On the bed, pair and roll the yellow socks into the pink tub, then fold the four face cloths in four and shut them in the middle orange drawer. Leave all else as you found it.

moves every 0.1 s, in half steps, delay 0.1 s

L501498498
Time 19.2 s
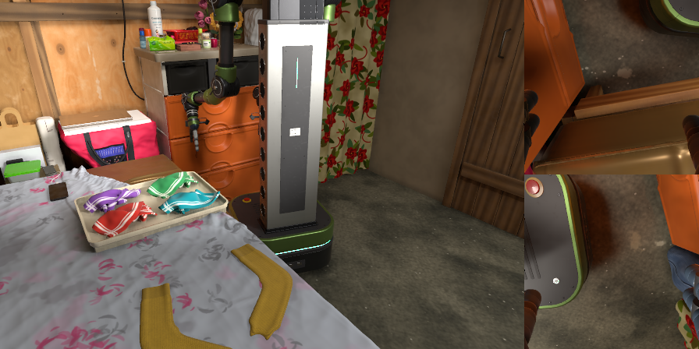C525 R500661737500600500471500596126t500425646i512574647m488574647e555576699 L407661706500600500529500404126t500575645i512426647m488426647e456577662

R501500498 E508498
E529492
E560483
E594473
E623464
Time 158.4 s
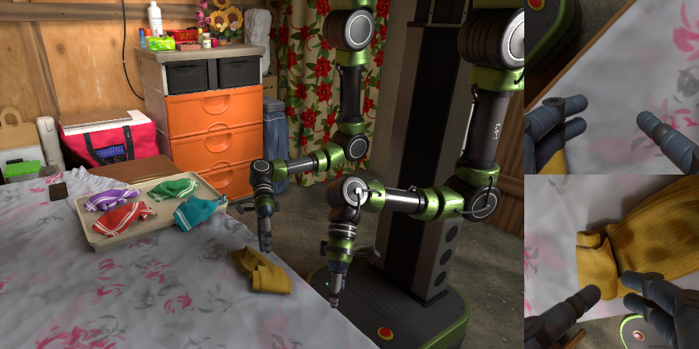C525 R500659471505587450490550586018t500482645i512517647m488518647e572606551 L539650416500600500473500404045t500532646i512470646m488470647e626607454

R525498464 B500484500
R525498463 B500484500
R524498465 B500484500
R523500467 B500485500
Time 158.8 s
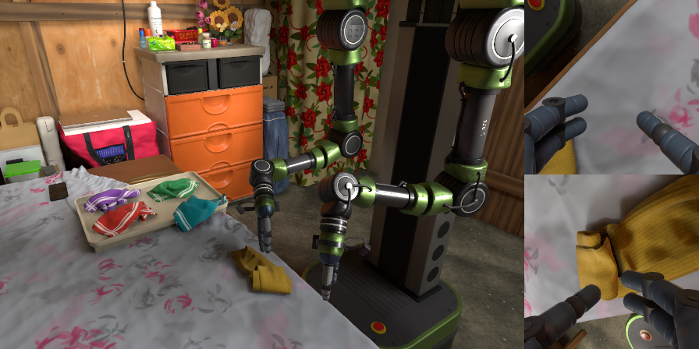C525 R500658471505587451491550586018t500482645i512517647m488518647e568606559 L535650422500600500473500404045t500532646i512470646m488470647e622607460

R522500469 B501486500
R520500470 B501487500
R518498471 B500488500
R515498476 B500490500
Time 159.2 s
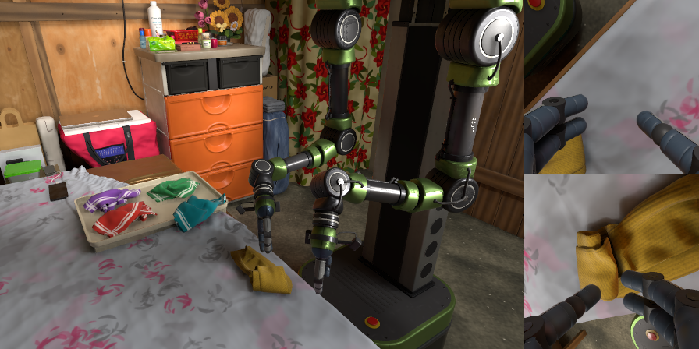C525 R500659471505587451491550586018t500482645i512517647m488518647e565606564 L532650426500600500473500404045t500532646i512470646m488470647e619607464

R514498481 L502498501 B500492500
R512498484 B500493500
R508498486 B500495500
R507498493 B500497500
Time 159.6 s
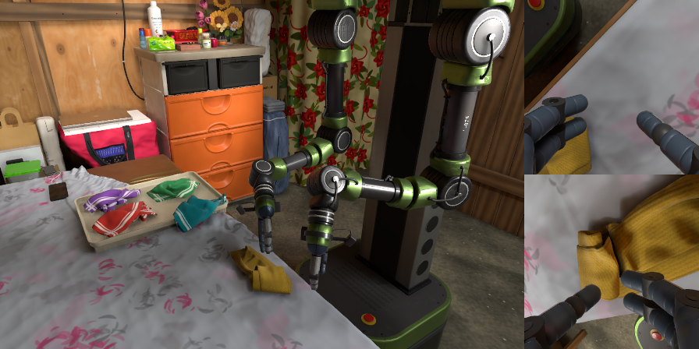C525 R501659470505587450491550586018t500482645i512517647m488518647e562606567 L530650429500600500473500404045t500532646i512470646m488470647e618607467

hold
hold
hold
hold
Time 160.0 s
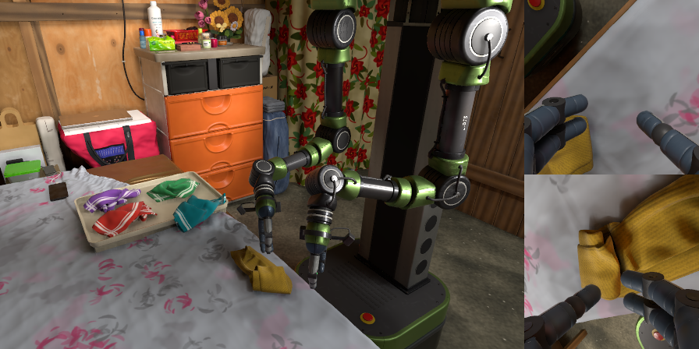C525 R501658470505587450491550586018t500482645i512517647m488518647e562606567 L530650430500600500473500404045t500532646i512470646m488470647e618607467

hold
R503498495507502500500t500494500i500506500m500505500
R508498486513502501500
R510498476522504502500m500505500
R513498468531506503500
